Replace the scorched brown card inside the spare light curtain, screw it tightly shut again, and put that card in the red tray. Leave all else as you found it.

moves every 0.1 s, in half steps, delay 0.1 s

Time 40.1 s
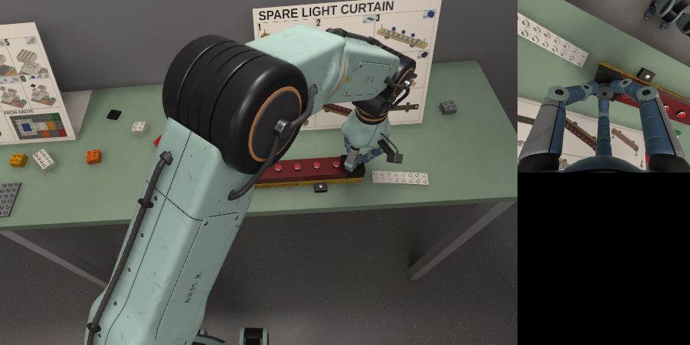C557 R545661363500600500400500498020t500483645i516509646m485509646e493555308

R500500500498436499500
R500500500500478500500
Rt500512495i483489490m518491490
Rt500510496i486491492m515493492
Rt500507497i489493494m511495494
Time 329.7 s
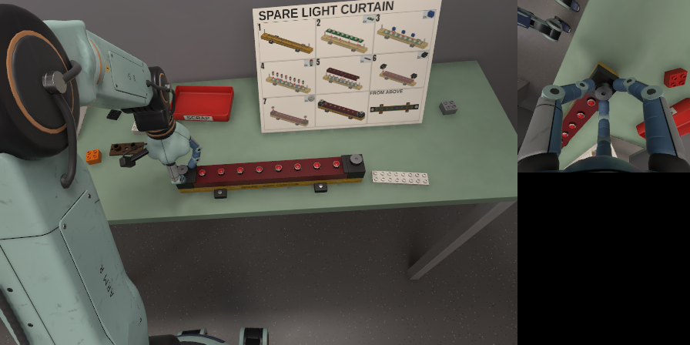C557 R445660359500600500479500598032t500476647i521512646m480512646e450536297

R501500498500390500500
R501500498500392500500
R500500500500390500500
R500500500500392500500
R500500500500392500500
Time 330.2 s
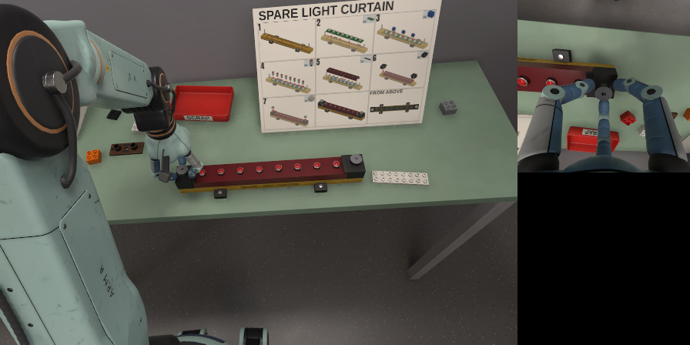C557 R445660359500600500405500530032t500476647i521512646m480512646e450536297

R500500500500392500500
R500500500500390500500
R500500500500392500500
R500500500500392500500
R500500500500392500500
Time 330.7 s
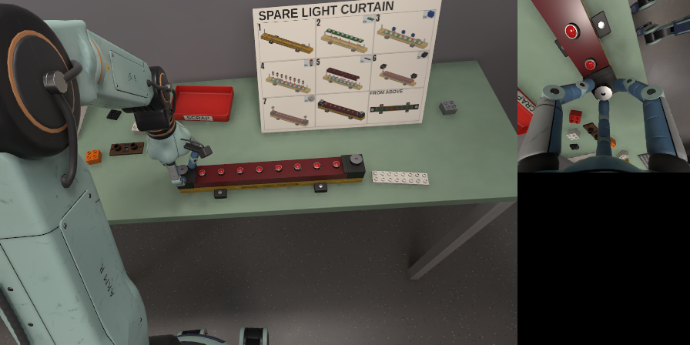C557 R445660359500600500426500433032t500476647i521512646m480512646e450536297

R499500502500398500500
R499500502500438500500
hold
hold
hold
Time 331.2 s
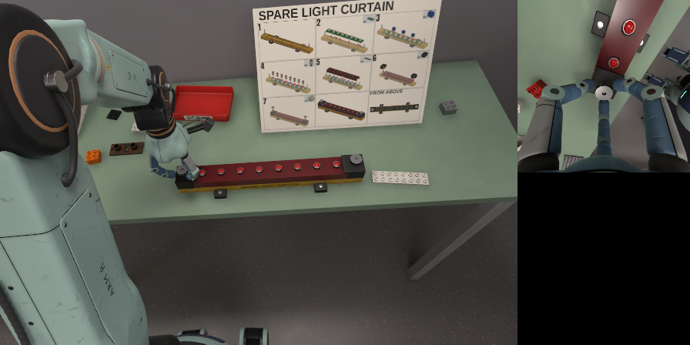C557 R445660359500600500486500401032t500476647i521512646m480512646e450536297

R501500498500502500500t500505500i497498500m504497500
R500500500500504500500
R500500500500506500500t500505500i497498500
R500500500500506500500t500505500i497498500m504498500
R500500500500510500500t500500499i497498500m504497500
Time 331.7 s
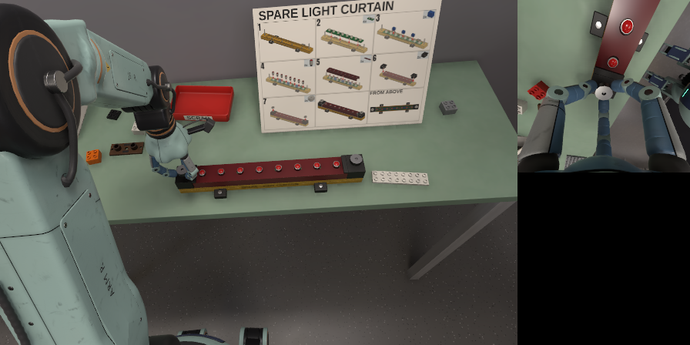C557 R445660359500600500483500402025t500480647i518511646m483510647e450536297

R501500498500518500500t500499499i496498500m499500500
R501500498500536500500t500506498i496497498m505497497
R502500501500558500500t500514495i488494494m513492493
R500502500500582500500t500516494i486493492m516490491
R500500500500600500500i485493492m516488491
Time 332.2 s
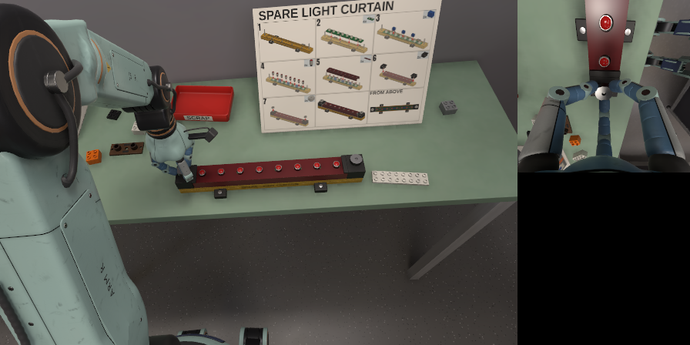C557 R445660359500600500448500414021t500482646i516508646m485511646e450536297

R498500499500606500500t500515493i483492490m517487489
R498500499500608500500t500517492i481492489m519485488
R498500499500610500500t500517491i479492488m520485487
R498500499500610500500
R498500499500610500500
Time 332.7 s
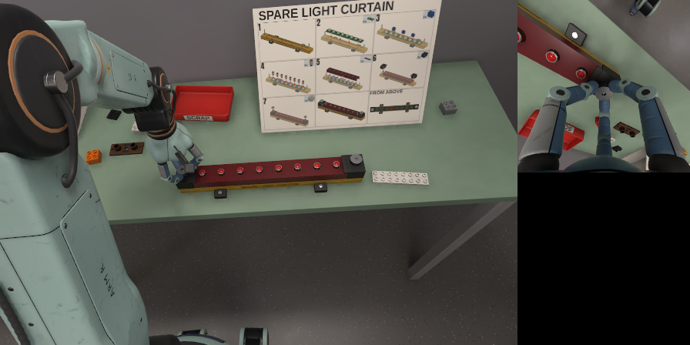C557 R445660359500600500400500499020t500483646i516508646m485510646e450536297

R500500500500610500500
R499500502500610500500
R499500502500610500500i480492489m519484487
R499500502499610502500
R499500502499610502500
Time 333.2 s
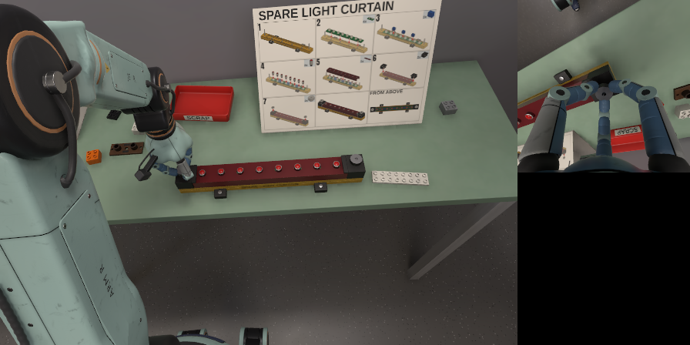C557 R445660359500600500448500586019t500483646i516508646m485510646e450536297

R499500502500610500500
R499500502500608500500i479493489
R500500500500610500500
R500500500500610500500
R502500501500608500500
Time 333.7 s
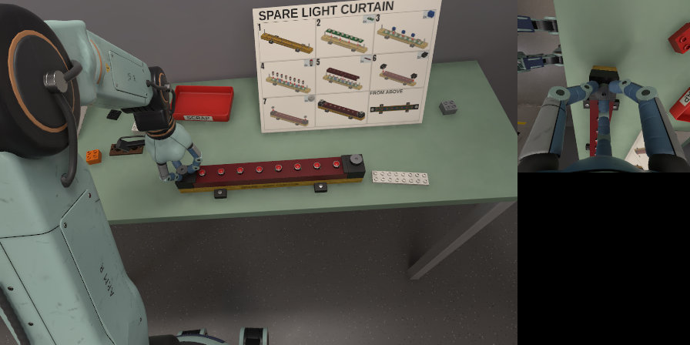C557 R445660359500600500548500588019t500483646i515508646m484510646e450536297

R502500501500608500500
R502500501500608500500
R502498501500610500500
R501498498501608498500
R501500498501610498500
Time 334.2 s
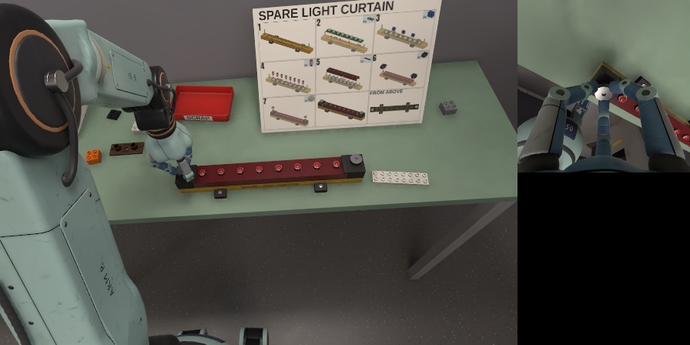C557 R445660359500600500600500503019t500483646i515508646m484509646e450536298

R501500498500610500500
R501500498500608500500
R501500498500608500500
R501500498500600500500
R501500498500564500500
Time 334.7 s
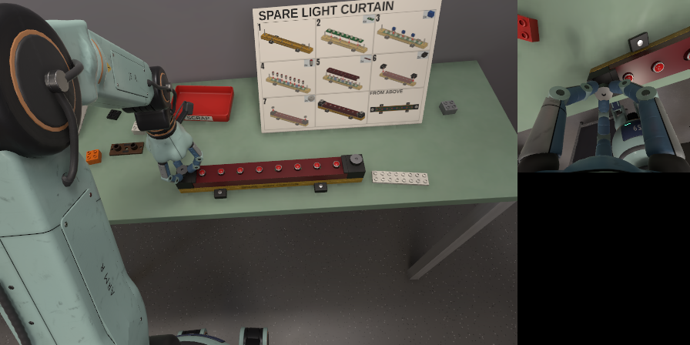C557 R445661359500600500554500416019t500483646i515509646m484509646e450536297

R499500497500522500500
Rt500517492i479494489m519484487
hold
Rt500513494i484494492m515488490
R498500499500496500500t500505498i495498498m506496497
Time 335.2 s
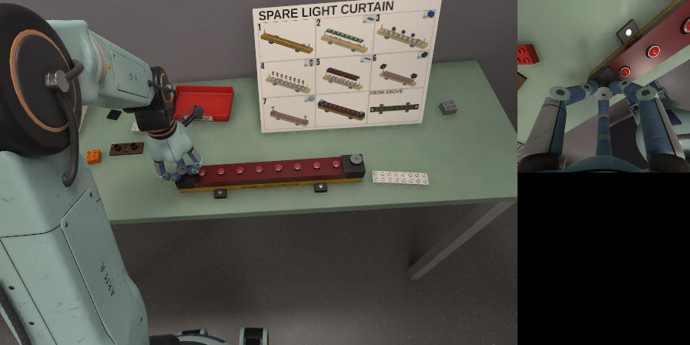C557 R445661359500600500537500407020t500482646i515509646m484509646e450536297

R498500499500494500500t500499500i501500500m499501500
R498500499500490500500t500497500i503501500m498502500
R500500500500482500500t500496500i504502500m496502500
R500500500500462500500
R500500500500442500500t500498500i501501500m498501500
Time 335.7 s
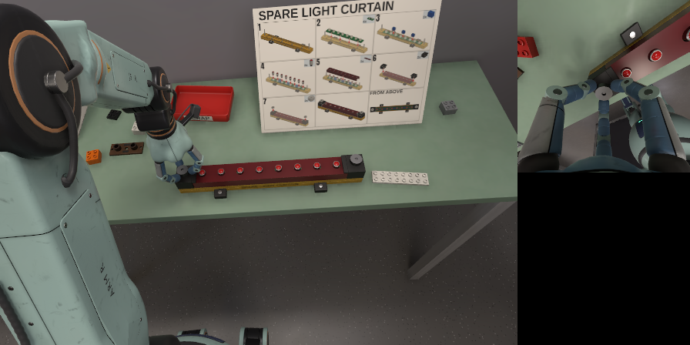C557 R445660359500600500548500412028t500478647i519510646m481511646e450536297

R500500500500418500500t500498500i501501500
R500500500500400500500
R500500500500392500500
R500500500500392500500m499500500
R500500500500392500500i501501501
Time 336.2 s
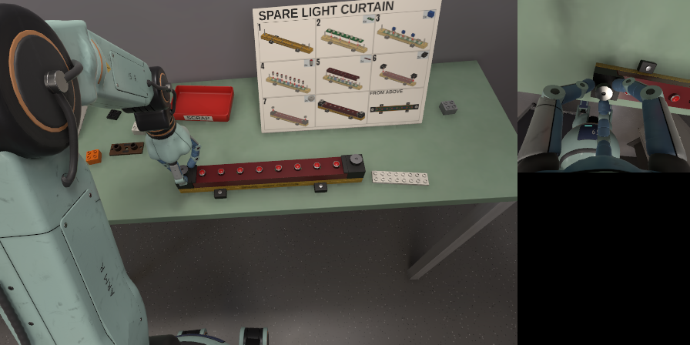C557 R445660359500600500598500480031t500476647i520512646m480512646e450536297

R500500500500392500500
R500500500500390500500
R500500500500388500500
R500500500500390500500
R500500500500390500500
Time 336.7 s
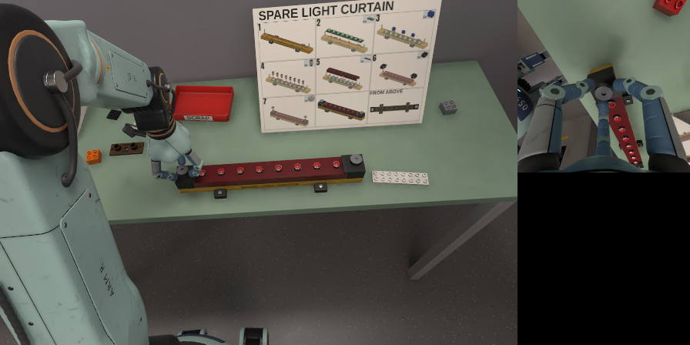C557 R445660359500600500566500575033t500476647i521512647m479512647e450536297

R500500500500392500500
R500500500500390500500
R500500500500392500500
R500500500500392500500
R500500500500392500500
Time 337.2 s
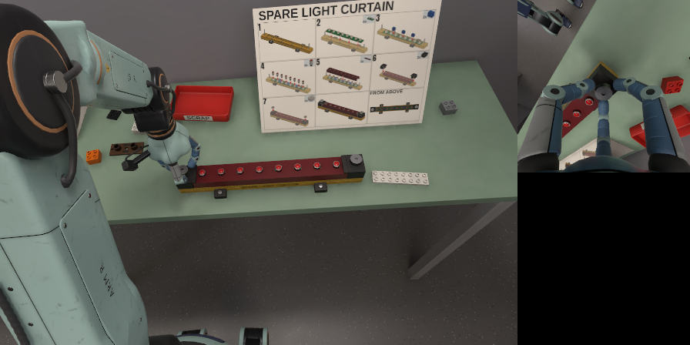C557 R445660359500600500468499595033t500476647i521512647m479512647e450536297

R500500500500392500500
R500500500500392500500
R500500500500390500500
R500500500500390500500
R500500500500390500500
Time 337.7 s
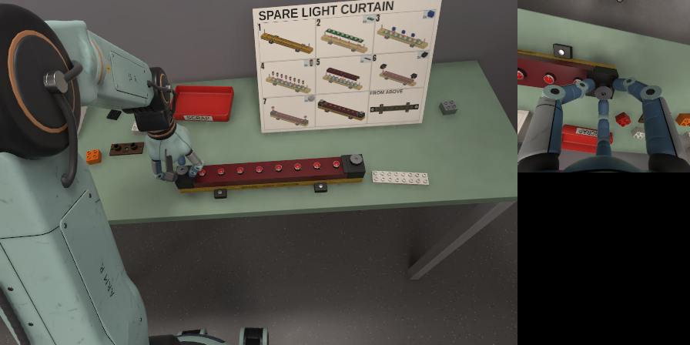C557 R445660359499600500402499520033t500476647i521512647m479512647e450536297

R500500500500392500500
R500500500501392498500
R500500500501392498500
R500500500500390500500
R500500500500390500500
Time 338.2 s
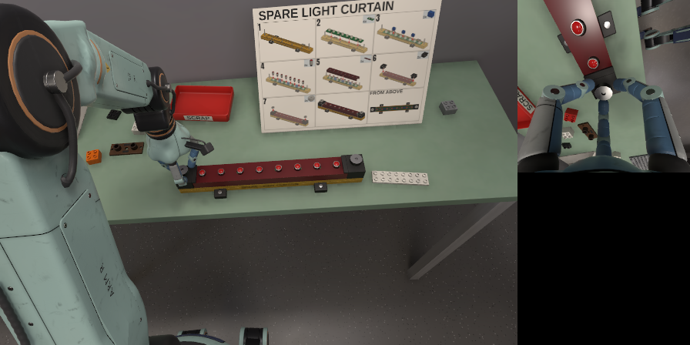C557 R445660359500600500433500426033t500476647i521512647m479512647e450536297

R500500500500400500500
R500500500500438500500
R502500501500478500500
R502500501500496500500
R500500500
